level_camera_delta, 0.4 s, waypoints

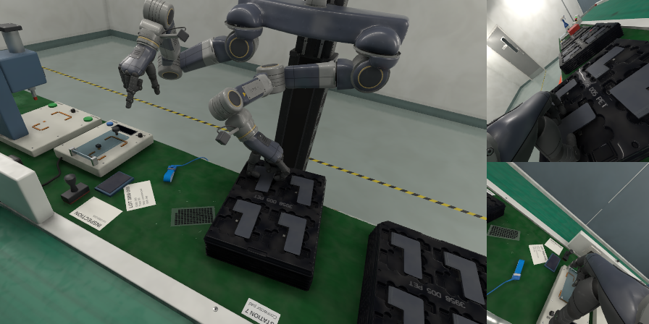R -259 356 758, 0 100 -1, -45 -1 -90, 72, tips 15 -12 123, 15 106 124, 6 44 74, -10 40 66, -22 39 59. L 110 499 596, 12 99 -4, -94 13 30, 25, tips 16 -19 107, 16 -74 108, 6 -43 74, -10 -40 66, -21 -39 59. Camera 563, 5 60 80, 100 -9 0

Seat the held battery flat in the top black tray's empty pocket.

R500500500500500500499t500500500i500500501m500500499r500499500l500500500 L496500501502500507501t500500500i501500500m500500500r500500500l500500501
